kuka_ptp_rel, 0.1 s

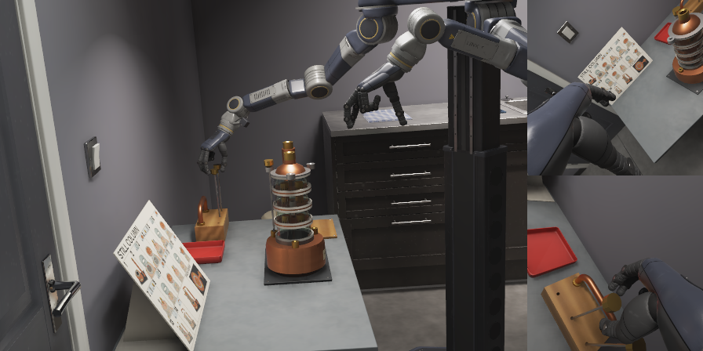R joints 73 56 -56 26 82 -49 -63, 458 -660 226, 3 0 -100, 99 -10 3, 42, tips 15 18 124, 24 76 126, 6 76 125, -10 40 66, -22 40 59. L joints 59 71 -67 92 85 -79 -23, 514 228 491, 0 0 -100, -64 77 0, 96, tips 15 12 123, 24 -106 124, 6 -106 125, -10 -41 66, -21 -39 60. Torso joints 809. Base. Camera 1533 1309 753, -53 -81 -24, -83 56 -8

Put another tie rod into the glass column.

R: PTP_REL {A1 -0.03, A2 0.01, A3 0.01, A4 -0.05, A5 0.02, A6 0.01, A7 -0.02}
R: GRIP(42.4)
